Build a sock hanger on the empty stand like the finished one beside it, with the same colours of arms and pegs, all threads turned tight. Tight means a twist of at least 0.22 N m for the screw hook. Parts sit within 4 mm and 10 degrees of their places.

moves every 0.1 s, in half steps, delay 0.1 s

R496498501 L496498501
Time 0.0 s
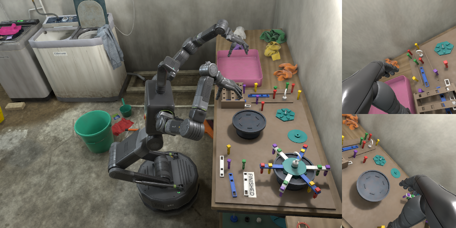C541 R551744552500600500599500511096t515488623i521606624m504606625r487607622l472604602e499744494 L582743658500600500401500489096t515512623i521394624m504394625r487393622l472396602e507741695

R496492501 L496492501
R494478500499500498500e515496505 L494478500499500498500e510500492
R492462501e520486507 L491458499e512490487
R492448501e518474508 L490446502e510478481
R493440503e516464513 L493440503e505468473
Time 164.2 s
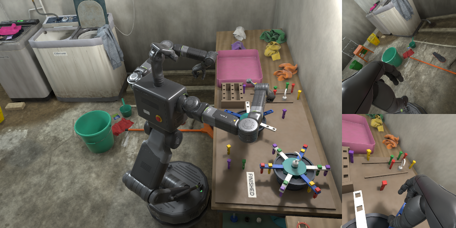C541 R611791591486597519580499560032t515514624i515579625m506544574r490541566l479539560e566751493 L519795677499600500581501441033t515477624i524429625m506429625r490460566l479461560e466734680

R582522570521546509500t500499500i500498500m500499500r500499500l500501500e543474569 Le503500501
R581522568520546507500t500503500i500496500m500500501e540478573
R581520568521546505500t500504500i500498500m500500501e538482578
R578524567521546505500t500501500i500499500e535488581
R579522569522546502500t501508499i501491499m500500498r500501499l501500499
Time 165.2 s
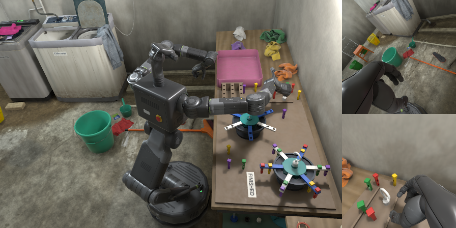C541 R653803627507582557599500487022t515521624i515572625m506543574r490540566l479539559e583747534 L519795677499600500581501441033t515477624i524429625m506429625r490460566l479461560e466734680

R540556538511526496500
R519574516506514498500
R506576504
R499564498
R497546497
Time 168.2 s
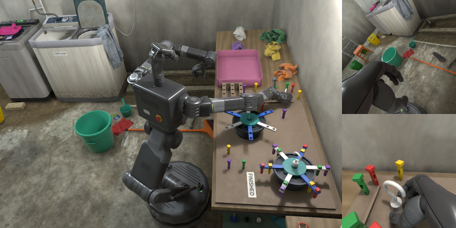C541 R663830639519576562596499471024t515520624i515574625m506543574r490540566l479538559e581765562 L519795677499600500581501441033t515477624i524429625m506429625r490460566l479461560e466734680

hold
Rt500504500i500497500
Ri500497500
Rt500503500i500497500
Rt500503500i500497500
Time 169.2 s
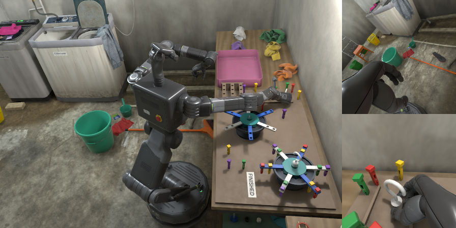C541 R663829639519576562596499471012t515528624i515568625m506543574r490540566l479539559e581765561 L519795677499600500581501441033t515477624i524429625m506429625r490460566l479461560e466734680

Rt502520494i503480494l501500497
Rm500500497r500500497l501500497
R496480500m500500497r500500497
R496450500m500500497r500500497l500500498
R488422492500496500500m500500497r500500497l500500498e515452465
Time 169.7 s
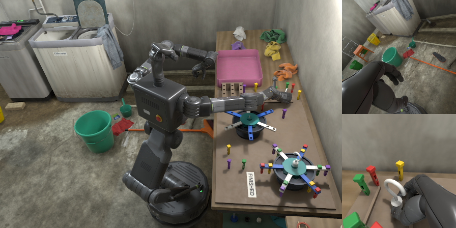C541 R663828639519576562596499471010t515530624i515565625m506543570r490540562l479539556e581764561 L519795677499600500581501441033t515477624i524429625m506429625r490460566l479461560e466734680

R474410478500492500500m500500497l500500498e514438435
R457418459500484500500m500500497r500500497l500501498
R436438438500474500500
R423458426500468500500m500500497r499501498l500501498
R417462422500466500500
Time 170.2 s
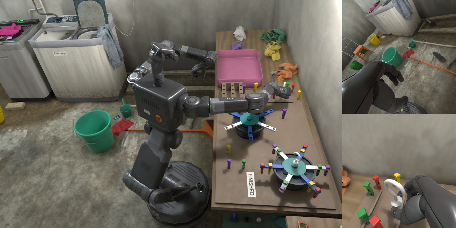C541 R652809628510576564599499486010t515530624i515565625m506544565r490540558l479540552e583751535 L519795677499600500581501441033t515477624i524429625m506429625r490460566l479461560e466734680

R416462425501466502500e475480377
R414462425501466502500m500501499r500501499l500501499e467486384
R414464423500466500500e460496387
R416466425500466500500
R418468424500466500500t501519494m500501500r500502499
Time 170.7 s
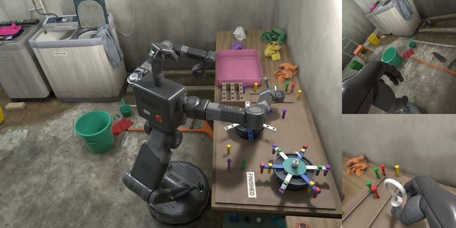C541 R631800609492576564599499514010t515530624i515565625m506544563r490542557l478541551e574749505 L519795677499600500581501441033t515477624i524429625m506429625r490460566l479461560e466734680

R416468425501466502500
R416466425501466502500
R416468425500464500500
R416468425500464500500e428536429
R416468423500466500500e427542437
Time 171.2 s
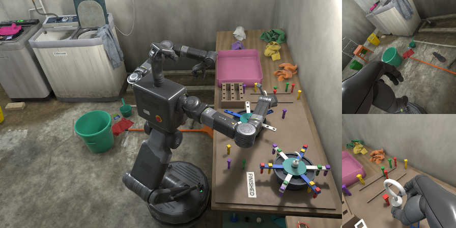C541 R610793589474576559591499541010t515530624i515565625m506545563r490543556l478541551e558756484 L519795677499600500581501441033t515477624i524429625m506429625r490460566l479461560e466734680

R416472423500466500500
R416482423500464500500
R423496431501468502500
R437510445501474502500e445534474
R459518464499482503500e464524484
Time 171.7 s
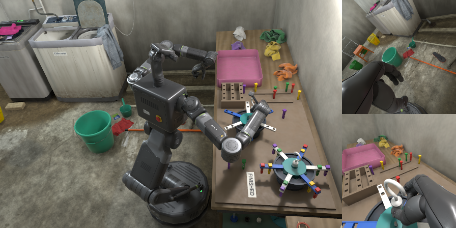C541 R592790573461576551579499562010t515530624i515565625m506545563r490543556l478541551e543764474 L519795677499600500581501441033t515477624i524429625m506429625r490460566l479461560e466734680

R480520482498490501500
R493516494
R497508499500498500500
hold
hold
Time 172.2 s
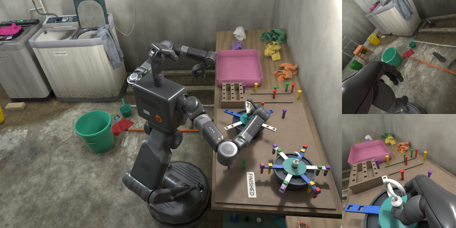C541 R588794569457576548574499567010t515530624i515565625m506545563r490543556l478541551e538767472 L519795677499600500581501441033t515477624i524429625m506429625r490460566l479461560e466734680

hold
hold
R501500502
hold
hold
R499498503
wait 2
R496500500
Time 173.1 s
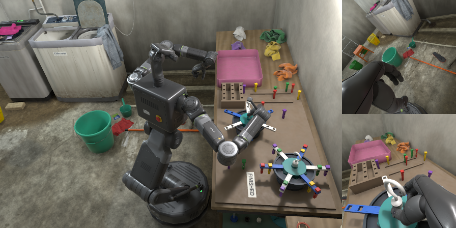C541 R588794569457576548574499567010t515530624i515565625m506545563r490543556l478541551e539767472 L519795677499600500581501441033t515477624i524429625m506429625r490460566l479461560e466734680

R493502498501500502500
R493506498
R496508500
R498510501
R501510502
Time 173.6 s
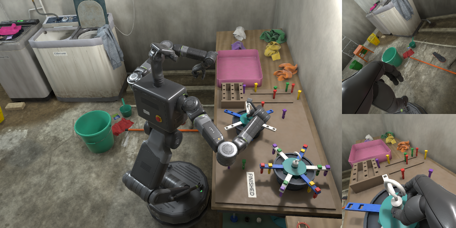C541 R587796569456576549574500567010t515530624i515565625m506545563r490543556l478541551e538767472 L519795677499600500581501441033t515477624i524429625m506429625r490460566l479461560e466734680

R499512503
R498512501
R498508501
R498502501502502499500
R498498501502512499500
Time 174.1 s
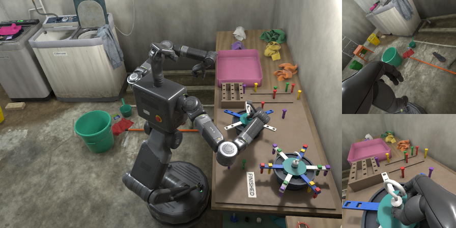C541 R587799569456576549574500567010t515530624i515565625m506545563r490543556l478541551e538767472 L519795677499600500581501441033t515477624i524429625m506429625r490460566l479461560e466734680

R496498500500524500500
R493500498497538499500e464494484
R493500498497550499500
R491500499500558500500
R491500499500556500500e465490487
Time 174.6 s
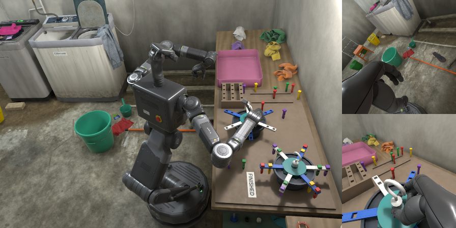C541 R587799569473576559590499543010t515530624i515566625m506545563r490543556l478541551e531766468 L519795677499600500581501441033t515477624i524429625m506429625r490460566l479461560e466735680

R492500501500546500500
R494498502500534500500
R496498501500520500500
hold
hold
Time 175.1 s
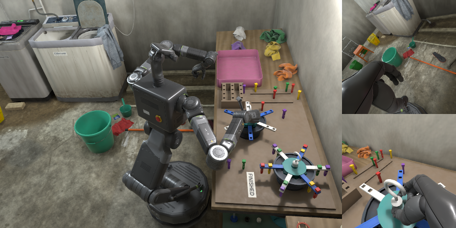C541 R587799569492576565599499513010t514530624i515566625m506545563r490543556l478541551e525767467 L519795677499600500581501441033t515477624i524429625m506429625r490460566l479461560e466734680

hold
L498468501e497470493
L498436501e496438482
L498412501e493420475
L498414501e493424471
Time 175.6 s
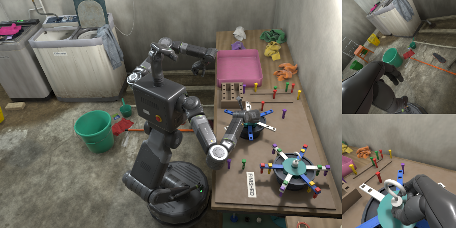C541 R587799569492576565599499514010t514530624i515566625m506545563r490543556l478541551e525766467 L519787677500600500581501441033t515477624i524429625m506429625r490460566l479461560e465728678

L499428503e496438472
L499452503e497454475
L499474503e499470481
L498486501e501478485
Le503488490
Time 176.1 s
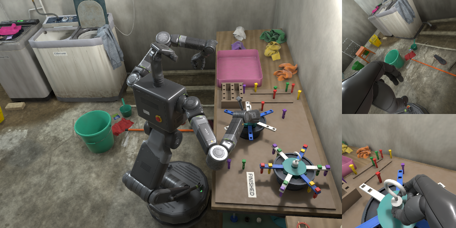C541 R587799569492576565599499514010t514530624i515566625m506545563r490543556l478541551e525767467 L519773677499600500581501441033t515477624i524429625m506429625r490460566l479461560e464713672

hold
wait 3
Rt503518494
L501500502
L501500504
hold
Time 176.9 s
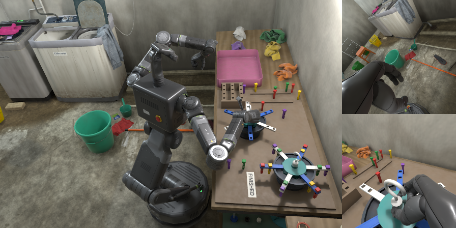C541 R587799569492576565599499514010t515530624i515566625m506545563r490543556l478541551e525766467 L519774677499600500581501441033t515477624i524429625m506429625r490460566l479461560e464713671

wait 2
Rt501509497i501490497
Rt500499500i500499500
Ri500501500
R498498501t500499500i500502500
Rt500498500i500502500
Rt500497500i500502500
Rt500493500i500506500m500499504r500498504l500500502
Rt500493500i500505500m500499506r500499503l500499503
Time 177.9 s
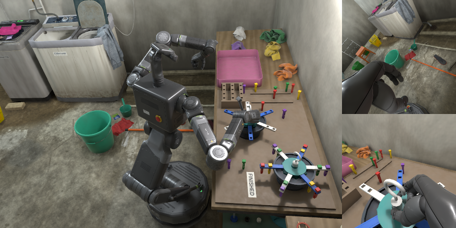C541 R587799569492576565599499514016t514526624i515570625m506545563r490543556l478541551e525766467 L519774677499600500581501441033t515477624i524429625m506429625r490460566l479461560e464713671

Ri500503500m500500506r500498507l501498506
Rm500500506r500500504l500499503
Rm500499505r500500504
R500496500m500499504r500500502l500500502
R501486491r500500502
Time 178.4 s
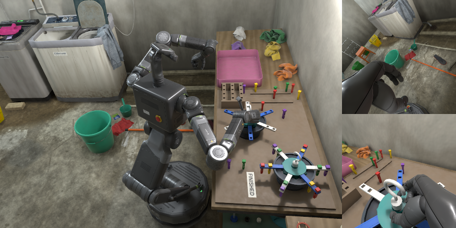C541 R587799569492576565599499514023t514520624i515574625m507544572r490541563l478540556e525766467 L519774677499600500581501441033t515477624i524429625m506429625r490460566l479461560e464713671

R502466476
R503440467r500499501l500500502e472486489
R503416469r500499501e479488491
R501404480e496490495
R501400491m500500501r500500501l501500501e516488503
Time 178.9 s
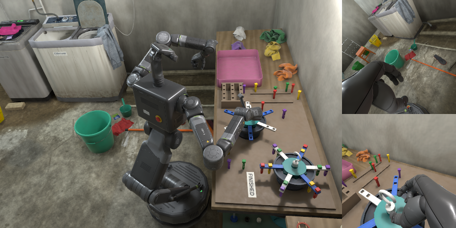C541 R588786562492576565599499513023t514520624i515574625m507543574r490540565l478540559e521764465 L519773677499600500581501441033t515477624i524429625m506429625r490460566l479461560e464713671

R498416501e523494504
R500436504
R499460503
R499480503
R499490503
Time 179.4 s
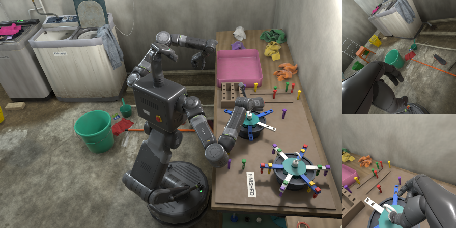C541 R588770561492576565599499514023t514520624i515574625m507543574r490541566l479540560e525762466 L519774677499600500581501441033t515477624i524429625m506429625r490460566l479461560e464713671

hold
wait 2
B500500498
B500501493
B501502486
B501503478
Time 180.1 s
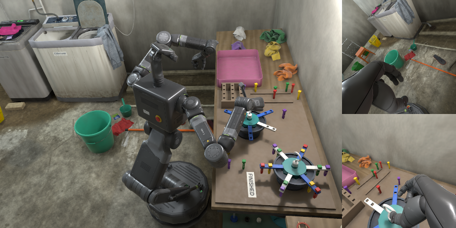C541 R587769560493576565599499512023t514520624i515574625m507543574r490541566l479540560e525762465 L520774676499600500580501440033t515477624i524429625m506429625r490460566l479461560e465713671

B501504470
B501505462
B502506456
B503507450
B503508443
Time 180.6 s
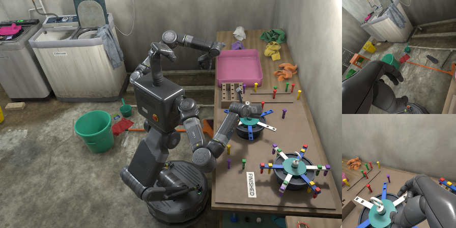C541 R582769543502576565600499497023t514520624i515574625m507543574r490541566l479540560e505762459 L533773668499600500570501429033t515477624i524429625m506429625r490460566l479461560e478713672

B503508437
B503508432
B503509427
B503510424
B504511421
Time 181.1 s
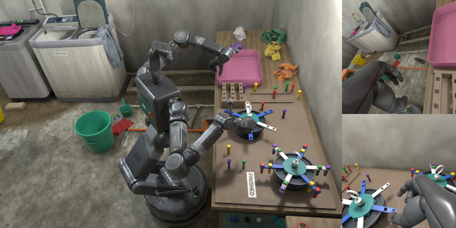C541 R569769519517576563597499475023t514520624i515574625m507543574r490541566l479540560e479762455 L550774652499600501552501415033t515477624i524429625m506429625r490460566l479461560e495713669

B504511419
B504511416
R501498502 B504511415
B504511415
B504511414
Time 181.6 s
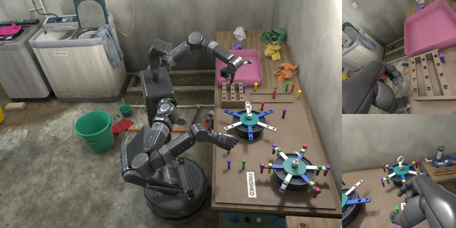C541 R544769493535576555585499447023t514520624i515574625m507543574r490541566l479540560e440762459 L566774626500600501524501403033t515477624i524429625m506429625r490460566l479461560e518713658

B504511415
B504511417
B504510419
B504510422
B504510427
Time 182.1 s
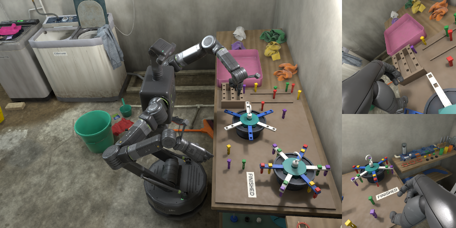C541 R509769474552576540562499422023t514520624i515574625m507543574r490541566l479540560e396762479 L574774592500600501491501400033t515477624i524429625m506429625r490460566l479461560e541713636

B503509431
B503508436
B503508442
B502507447
B502506453
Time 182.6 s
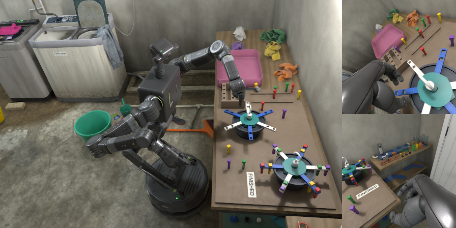C541 R483769469559576527542499409023t514520624i515574625m507543574r490541566l479540560e373762499 L573774569500600501468501405033t515477624i524429625m506429625r490460566l479461560e551713619

B502505460
B501504468
B501503475
B501502483
B500502490
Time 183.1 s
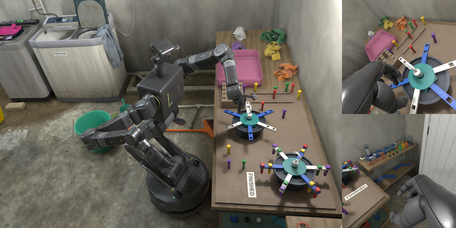C541 R470769468562576521532499405023t514520624i515574625m507543574r490541566l479540560e365762510 L570773558500600501458501409033t515477624i524429625m506429625r490460566l479461560e554713611

hold
hold
hold
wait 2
Lt500503501i500496501m500503499
Lt500513502i498485502m499516488
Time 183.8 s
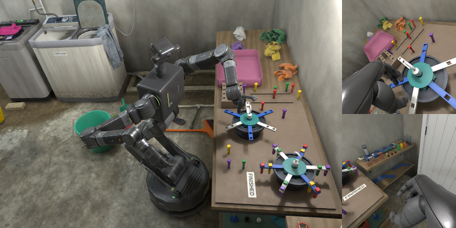C541 R469769468562576520531499405023t514520624i515574625m507543574r490541566l479540560e363762512 L570774557500600501457501410033t515477624i524429625m506429625r490460566l479461560e554713610

Lt500525501i496473501m499524472
Lt500530498i492472498m500523456
Lt500523497i494480496m501510465
Li495491497m501502483
Li498497499m500501494
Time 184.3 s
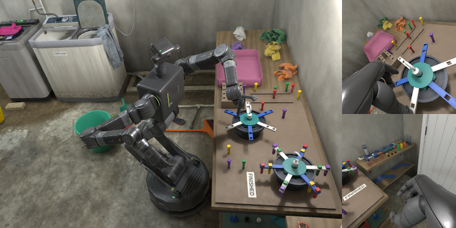C541 R469769468562576520531499405023t514520624i515574625m507543574r490541566l479540560e363762512 L570774557500600501457501410069t515510624i516396624m506456580r490460566l479461560e554713610

Lm500501496
L503498501500502500500t500499501i500502501
L506484504500514500500t500493501i500507501e488476507
L510468509500530500500t500488501i500511501e484458521
L516470515500550500500t500486501i500512500e494460541
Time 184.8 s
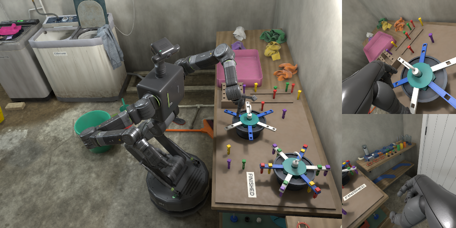C541 R469769468562576520531499405023t514520624i515574625m507543574r490541566l479540560e363762512 L570772557500600501452501412065t515509624i515401626m506457575r490460566l479461560e553709612

L522484518500564500500e510474554
L525498521501572502500i500509500e518484564
L524498519498574501500t500497498i500512500e518486570
L524502519500572500500t500492499i500513500
L523500517500572500500t500489500i500511500
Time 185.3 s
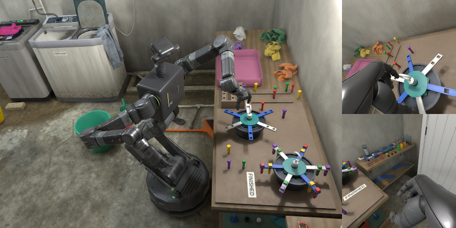C541 R469769468562576520531499405023t514520624i515574625m507543574r490541566l479540560e363762512 L575769561500600500415500447044t515496625i515415626m506457575r490460566l479461560e555705624

L523502517501572502500t500488500i500512500e530522581
L524506519501574502500t500489500i500510500e529526588
L525512521500574500500t500491500i500505500
L524512519498574501500t500491500i500504500
L524514519498572501500t500498500i500505499m500500499
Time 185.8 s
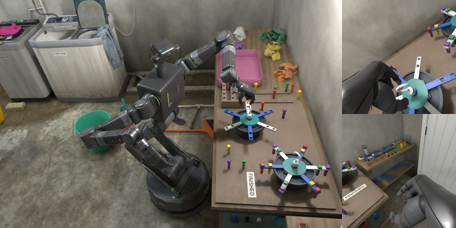C541 R469769468562576520531499405023t514520624i515574625m507543574r490541566l479540560e363762512 L581771565500600501401500514019t515479624i515432626m506457575r490460566l479461560e563711649

L524516519500570500500i500502500
L521516516500564500500t500497500e507536564
L519512512500554500500t501492499i501506499r500500499l500500499
L514508510500538500500t500499500i499500500m500500501r500500501l500501500
L511506507500524500500t500499500i499499500
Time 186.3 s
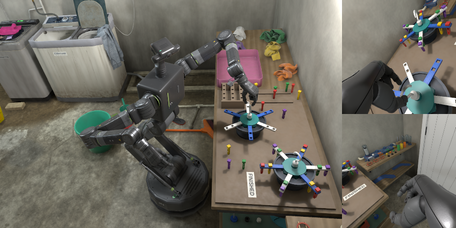C541 R469769468562576520531499405023t514520624i515574625m507543574r490541566l479540560e363762512 L586774569500600500420500560013t515474624i516435625m506457574r490460566l479461560e565719663

L506504504500514500500r500500501
hold
L503500501501504502500i500499500l500499500
L503500501501504502500
L503500503
